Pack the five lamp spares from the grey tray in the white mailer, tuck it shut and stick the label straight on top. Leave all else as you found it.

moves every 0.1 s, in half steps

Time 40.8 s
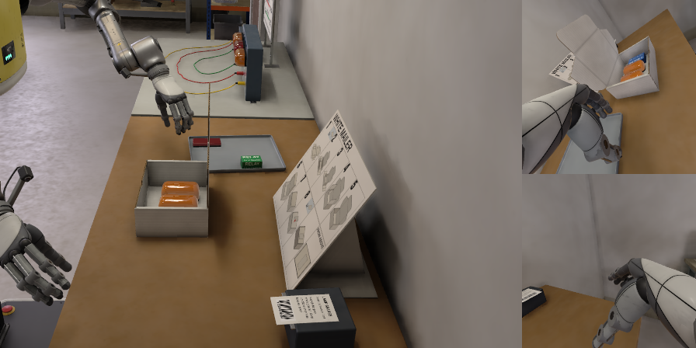C527 R424656451575566494519470406104t509490633i525612635m507613635r489613631e302614450 L445666644514599497437511577064t512490634i525409636m507411636r489410631e371591729

L605504506498530499500t500492500i500504500m500503500
L598504496500526500500t500499500i500501500m500501500
L586502492500522500500t500498500i500502500
L576502492501518498500t500502500m500499500e601434448
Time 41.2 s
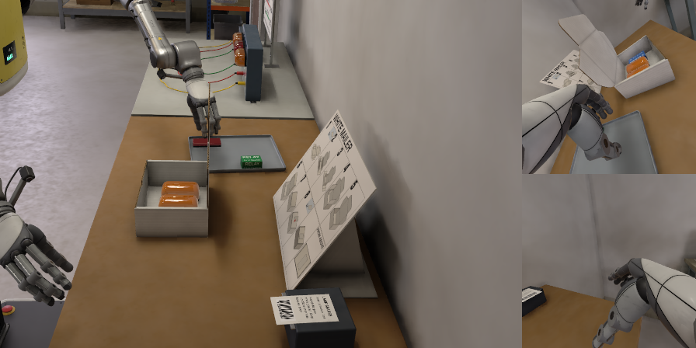C527 R425657451574567494519470406104t509490633i525612635m507613635r489613631e302614450 L468669645514599492457513589057t513486634i525412636m507413636r489411631e396576721

L572500494501516498500e576478452
L569500492501516498500
L567502490500518500500
L582506491500522500500
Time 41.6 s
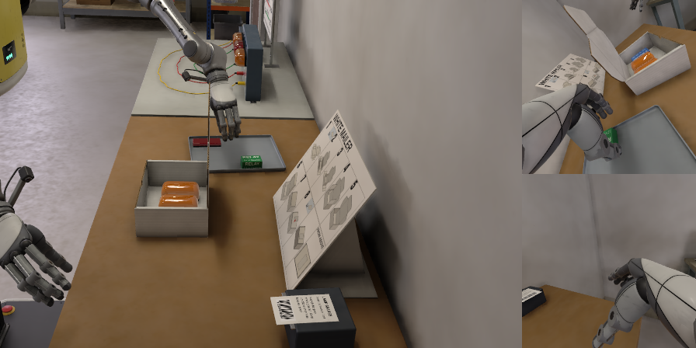C527 R424657451574566494519470406104t509490633i525612635m507613635r489613631e302614450 L484669643514599491469513594058t513486634i525412636m507412636r489411631e408578713

L594504488500524500500
L577504488500520500500
L552502491500514497500e540522450
L524500498e522506474
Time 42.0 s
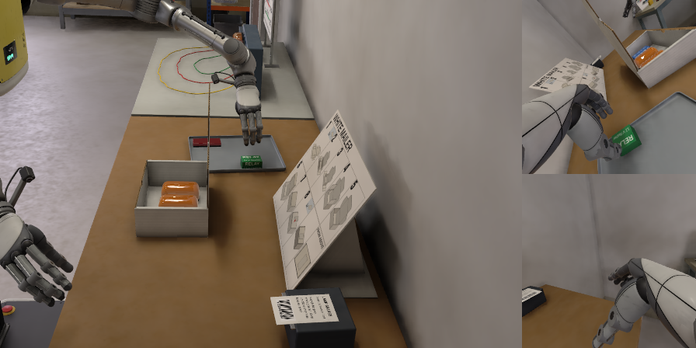C527 R425657451574567494519471406104t509490633i525612635m507613635r489613631e302614450 L501671641512598488483514598058t512487634i525412636m507412636r489411631e419589700

Le510504490
hold
L499498502
L500500500
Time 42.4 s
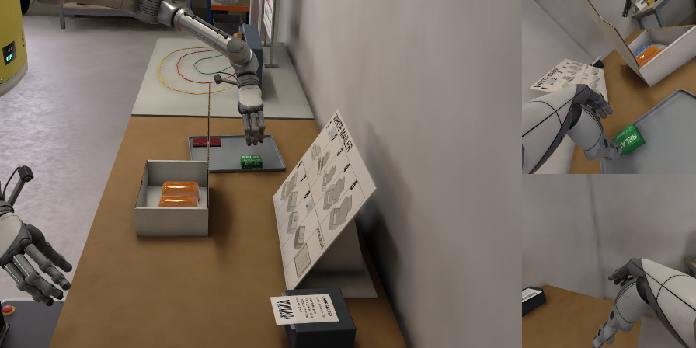C527 R424657451574566494519470406104t509490633i525612635m507613635r489613631e302614450 L502670641513598488484514598058t512487634i525412636m507412636r489411631e419589699

L501510498
L501524498500502500500
L501542498
L500556497t500499500r500501500
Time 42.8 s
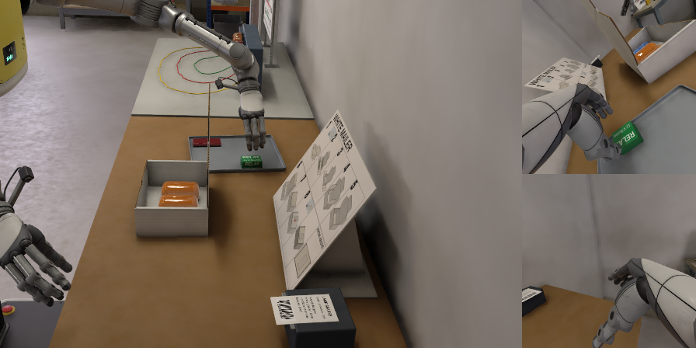C527 R424657451574567494519470406104t509490633i525612635m507613635r489613631e302614450 L502674640513598488485514598058t512487634i525412636m507412636r489411631e420594696

L500556497
L498550499t500498500i500502500m500502500r500502500
L497536500i500501500m500501500r500503500
L497524500t500492499i500504499m500503499
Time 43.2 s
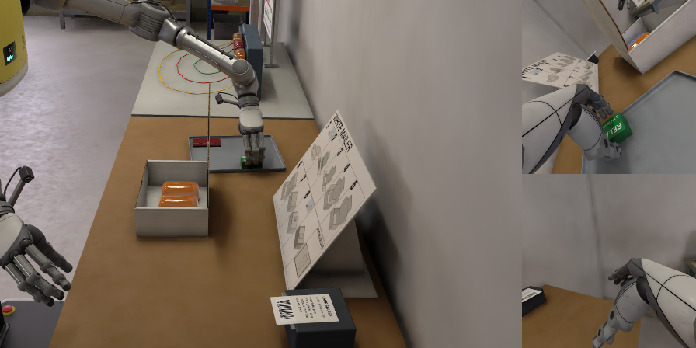C527 R424657451574567494519470406104t509490633i525612635m507613635r489613631e302614450 L502687640512598488485514598055t513485634i525413636m507413636r489413631e421601691

L499510502t500498500i500502500m500502500e506502489
Lt500495500i500503500m500503500
Lt500502500i500500501m500501500
Lt500499500i500501500m500502500r500502500
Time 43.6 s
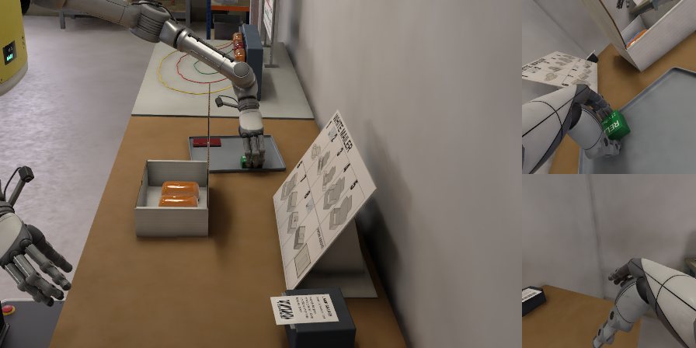C527 R424657451574566494519470406104t509490633i525612635m507613635r489613631e302614450 L503689640513598488485514598048t513481634i525416635m507416635r489414631e421602690

L497498500t500497500i500504500m500504500r500505500
Li500506500m500505500r500505500
Lt501496500i500505500m500505500r500505500
Lt501496500i500505500m500505500r500505500
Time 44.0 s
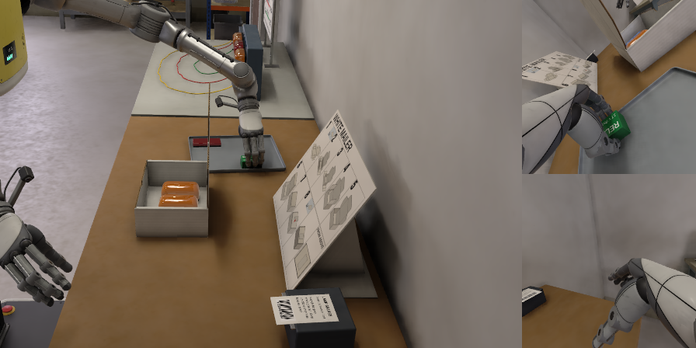C527 R424657451574567494519470406104t509490633i525612635m507613635r489613631e302614450 L503689640513598488485514598041t514478634i525421636m507421635r489420631e421602690

Lt500501500i500501500m500501500r500505500
Lt500492499i500505499m500501499r500506500
Lt501483497i499509498m500503499r500502500
Lt502477494i499512497m500505498r500503499
Lt502479495
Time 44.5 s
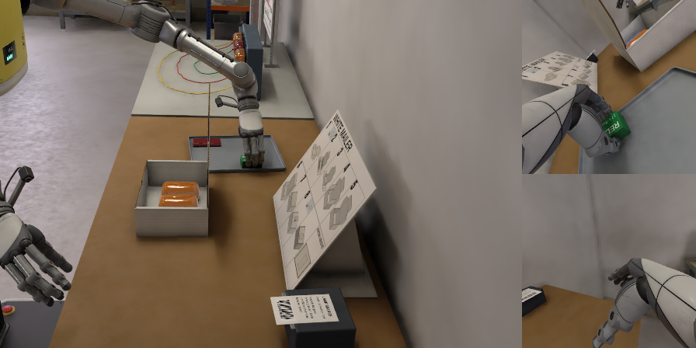C527 R424657451574567494519470406104t509490633i525612635m507613635r489613631e302614450 L503689640513598488485514598037t514476634i525423635m507423635r489422632e421602690

Lt502479495i499512497m500506498
Lt501481496m500506499
Lt501481496i499511498r500503499
L497494500t501482496i499510498m500505499
L497480500t501483496r500502500
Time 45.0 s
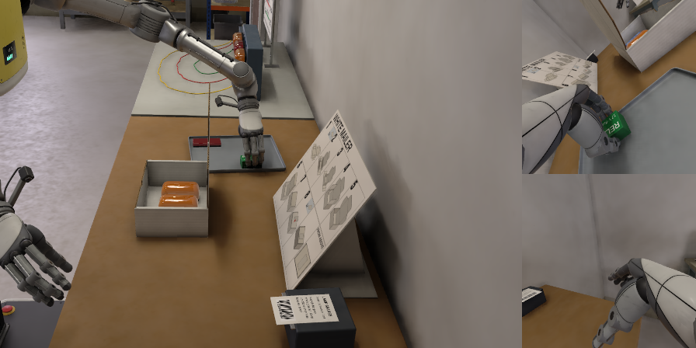C527 R424657451574567494519470406104t509490633i525612635m507613635r489613631e302614450 L502688640513598488485514598037t514477634i525424635m507423635r489423631e421601691

L497460500t501484497i499509498m500504499
L489432502500496500500t501485497
L472414501500492500500t501486497i500508498e481432558
L440424500500482500500t501486497
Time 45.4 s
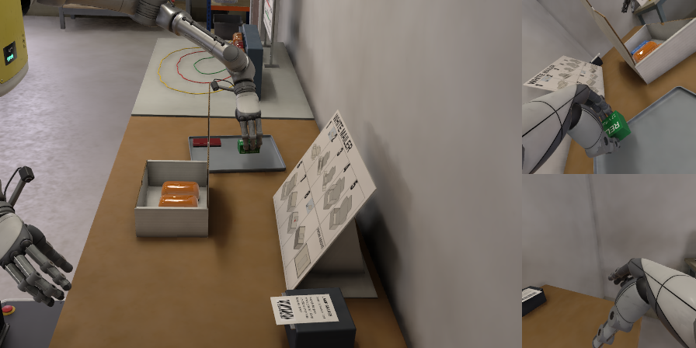C527 R425657451574567494519470406104t509490633i525612635m507613635r489613631e302614450 L500676640513598489482514597037t514477634i525424635m507423635r489423632e419591699

L416450499500476500500t501486497
L421472498499478502500t501485497i499507499
L442486497497484500500t501485497e480444527
L457494498499488502500t501485497i499508499e494454511
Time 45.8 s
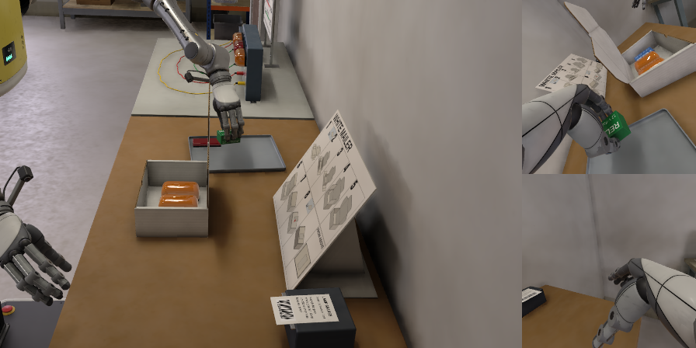C527 R424656451575566494519470406104t509490633i525612635m507613635r489613631e302614450 L484668639515598491466514593038t514477634i525424636m507423635r489423632e411576711

L460494500499488502500t501485497e493458510
L456494499500488500500t501486497e478486519
L440492493497486500500t501486497i499507498m499503499e442540541
L426492489497480500500t501487497e410584553
